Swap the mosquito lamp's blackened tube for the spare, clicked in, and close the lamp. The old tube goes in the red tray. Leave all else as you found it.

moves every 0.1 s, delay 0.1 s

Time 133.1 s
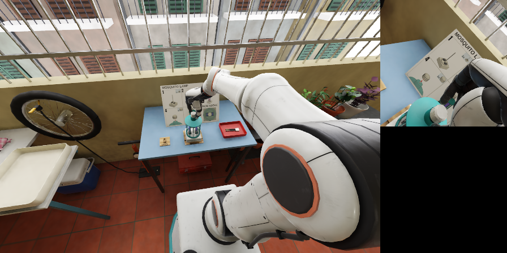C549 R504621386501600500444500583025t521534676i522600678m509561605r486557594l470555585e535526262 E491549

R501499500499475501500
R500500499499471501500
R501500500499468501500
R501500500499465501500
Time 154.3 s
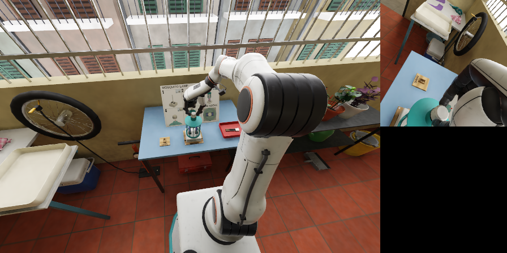C549 R504622386500600498401501514012t521543676i522590677m510561597r486557586l470557578e535530292 E491549

R501500499503541500500m500500496r500501496l500501497
R501500499503535500500t502512497m500500496r499501496l500501497
R501500499502528500500
R501501499502525500500m500502498r499502498l500501498
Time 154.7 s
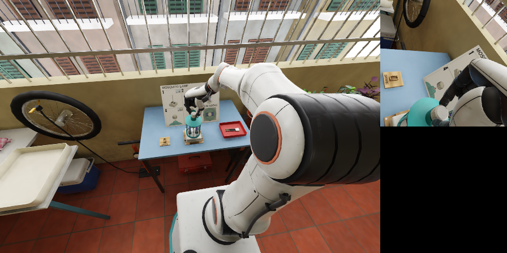C549 R504622386500600499424501565012t521543676i522591677m510562591r486558581l469558574e534526273 E491549

R501501499502525499500
R500501499501524499500m500502498r500502499
R500501500501521499500
R501501499501520499500
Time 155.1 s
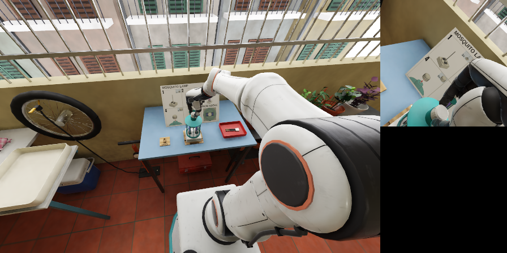C549 R504622386499600499453501588013t521543676i522591677m510564589r486560580l469559572e535526263 E491549

R501501499501520499500
R500501500501519500500
R500501500500519500500
R500501499500519499500
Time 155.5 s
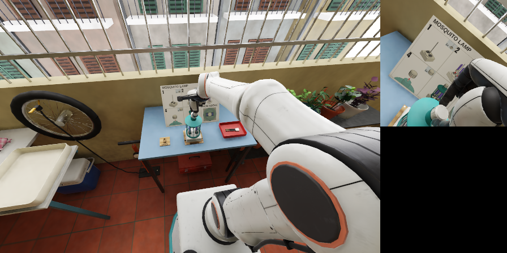C549 R504622386499600500481500598013t521543676i522591677m510564589r486561580l469559572e536526259 E491549

R500501499500520499500
R500501499500521499500
R501501500500521499500
R501500500500521499500
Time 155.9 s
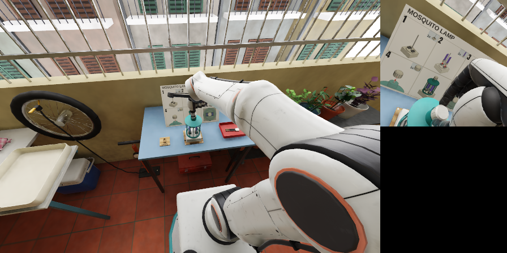C549 R504622386499600500512500599013t521543676i522591677m510564589r486561580l469559572e536526259 E491549

R501500499499526499500
R500500500499534499500
R500501500499540499500
R501500500499545499500
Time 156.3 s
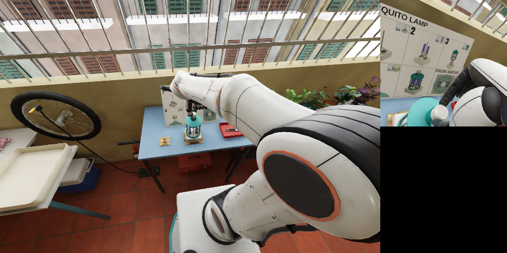C549 R504622386498600501554500584013t521543676i522591677m510564589r486561580l469559572e535526265 E491549

R501500500499549499500
R501500500498552499500
R500500499498552499500
R501500499498554499500
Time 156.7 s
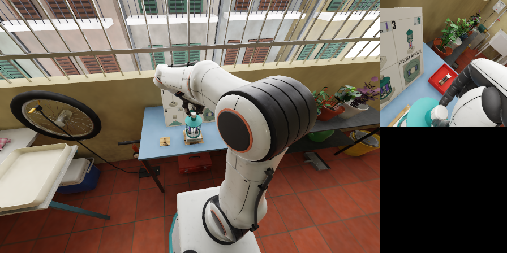C549 R505622386499600502597501525013t521543676i522591677m510564589r486561580l469559572e525528283 E491549

R501500499498555500500
R501500500498556501500
R502500499498556501500
R501500499498557501500
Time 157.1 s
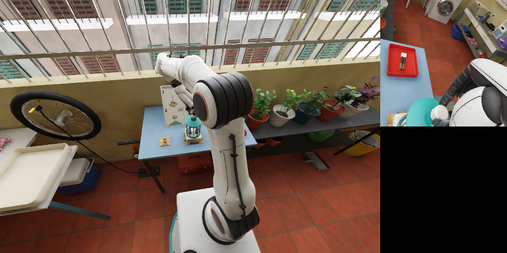C549 R505621386500600502583501445013t521543676i522591677m510564589r486561580l469559572e516537304 E491549

R501500499499557502500
R501500499499553502500
R502500498499547502500
R501499498500541502500
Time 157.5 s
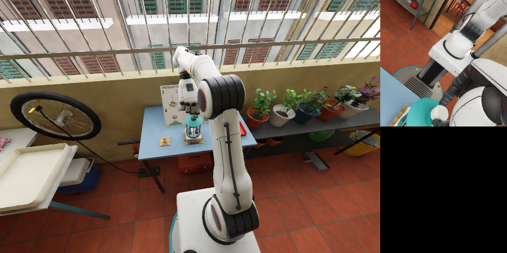C549 R505622386501600500516500401013t521543676i522591677m510564589r486561580l469559572e519544318 E491549

R501499498500525502500
R501499499500509502500
hold
hold
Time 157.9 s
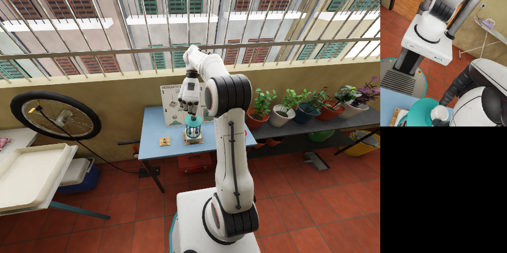C549 R505622386501600500486500401013t521543676i522591677m510564589r486561580l469559572e524544319 E491549

R500498499t502509498i501491498
R500497499500499501500t501503499i501497499
R500497498500494501500t500499500i500501500
R501498498500487500500i500501500
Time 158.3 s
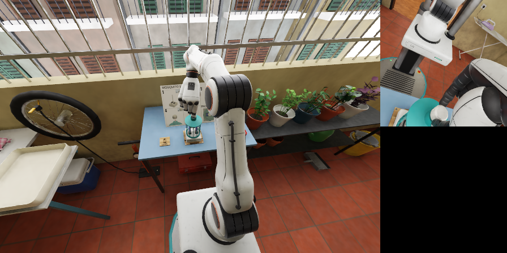C549 R505621386500600500488500401014t521542676i522591677m510564589r486561580l469559572e524544319 E491549

R501498499500474500500t500499500i500502500
R500499499500463499500t500498500i500503500
R499500499500455499500t500494500i500505500m500499503r500499502l500499502
R499500499500447499500m500499508r500496504l500499504
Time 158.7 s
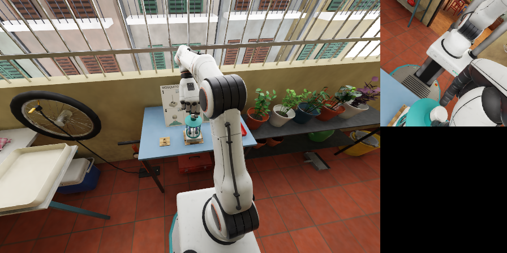C549 R505621386499600500531501405018t521540676i522594677m510564589r486561580l469559572e520544318 E491549

R500499499500443499500t500496500i500503500m499499508r500498508l500498504
R500499499500443498500m499500509r500499506l501498508
R500498499501444499500i500501501m499500504r500500504
R499498499501444499500m500500503r500500503l500501504
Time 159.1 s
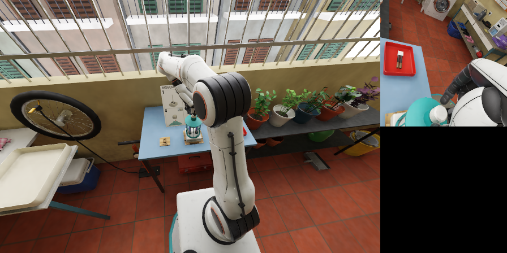C549 R505621386499600499592500461024t521535676i522598677m509563599r486558588l469556580e516537306 E491549

R500498499501445499500m500500503r500500503l501500502
R500498499501447499500r500500503
R500498498501448500500i499500500m500500503r500500503l501499501
R500499498502449501500t500499501m500500503r500500503l500499501
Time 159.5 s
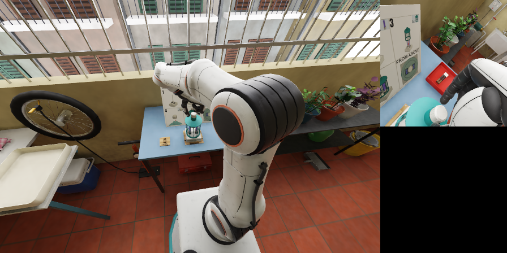C549 R505621386500600498591500541025t521534676i522599678m509562602r486557591l470556583e524529285 E491549

R500499498502450501500l500499501
R500498498502457501500m500500502
R501498499502465501500
R501499499501469501500
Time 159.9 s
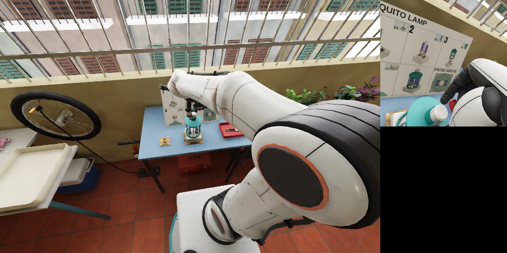C549 R504621386501600499544501590026t521533677i521600678m509562605r486557594l469555584e534526267 E491549

R501499499501471501500
R501498499501475501500
R501499500501479502500
R501499500501480502500
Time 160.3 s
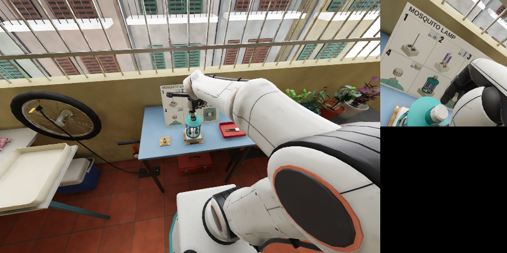C549 R504622386501600499500501600026t521533677i521600678m509562605r486557594l469555584e536526259 E491549

R502499500501481501500
R502499500501481501500
R502500500500481501500
R501499500500480501500
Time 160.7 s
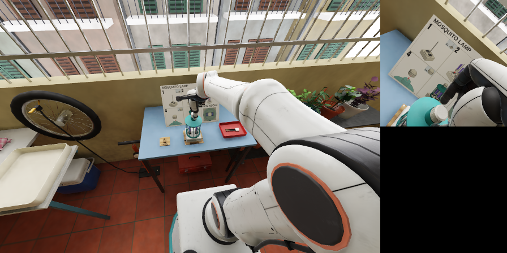C549 R504621386501600500474501597026t521533677i521600678m509562605r486557594l469555584e536526259 E491549

R501499500500480501500
R501499500500480501500
R501500500500480501500
R501499500500480501500
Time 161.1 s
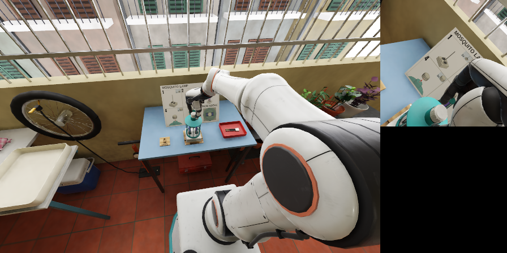C549 R504621386501600500446501584026t521533677i521600678m509562605r486557594l469555584e535526262 E491549

R501499500499476501500
R501499500499471501500
R501500500499468501500
R501500500499466501500
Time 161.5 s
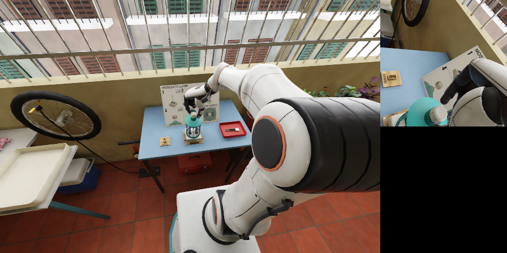C549 R504621386501600501417500556026t521533677i521600678m509562605r486557594l469555584e534526271 E491549

R501500499499462501500
R501500499498457500500
R501500500498453500500
R500501500498452500500
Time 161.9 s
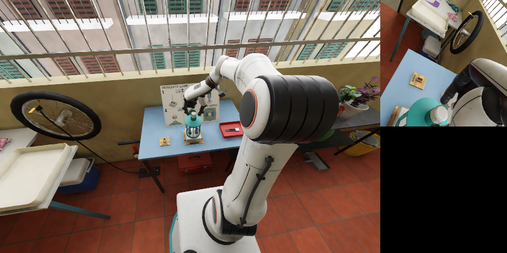C549 R505621386500600502400500499026t521534677i521600678m509562605r486557594l469555584e535529288 E491549

R500501500497458500500
R500500500497477499500
hold
hold
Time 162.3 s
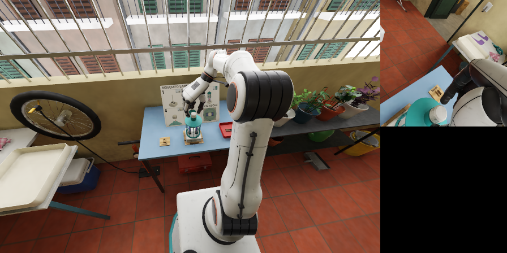C549 R505621386500600501412500453026t521534677i521600678m509562605r486557594l469555584e534535304 E491549

hold
R500500499t500506500i500494500
Rt500512500i501488500
R501500498t500505499i500495499
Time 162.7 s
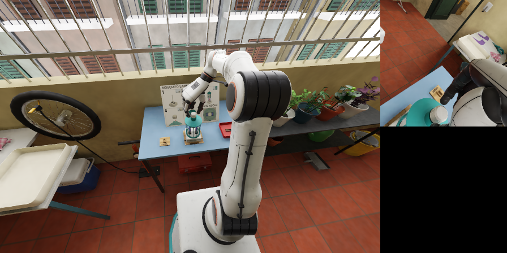C549 R504621386500600500412500453021t521537677i521597679m509562605r486557594l469555584e534535305 E491549

Rt501512497i501488497m500500497r500500497l501501498
R501500499500501500500t502520494i503481494m500499495r500500496l501501496
R500499499500504500500t503525492i504476492m500500495r500500496
R501499499500513500500m500500495r500500496l501501496
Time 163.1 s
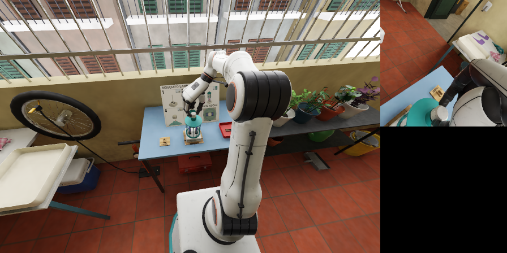C549 R505621386500600500411500454012t521543676i522590678m509562602r486557591l470556581e534535305 E491549

R501499499501523500500t502524493m500500496r500500496l501501497
R501499498501535501500m500500496r500501496l501501497
R501500499501545501500m500500496r500501496l500501497
R501500499501547500500m500500496r500501496l500501497
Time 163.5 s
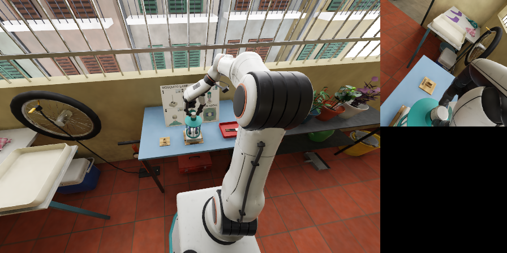C549 R504621386500600499400500494011t521543676i523590678m509562596r486558586l470557577e535531297 E491549

R501500499502545500500t503523493m500500496r499501496l500501497
R501501499503541500500m500500496r499501496l500501497
R501501499503535500500
R501501499502530500500m500501497r500502498
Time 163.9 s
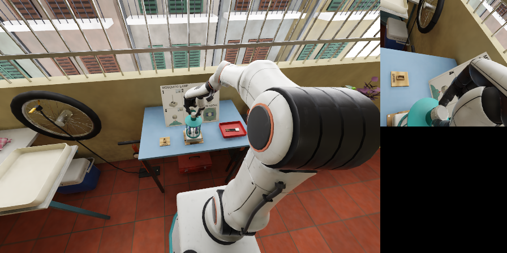C549 R504622386499600498417500556011t521543676i523590678m509562591r486559581l469559573e535527277 E491549

R501501499502528499500
R501501499501527499500
R501501499501523499500
R501501500501520499500
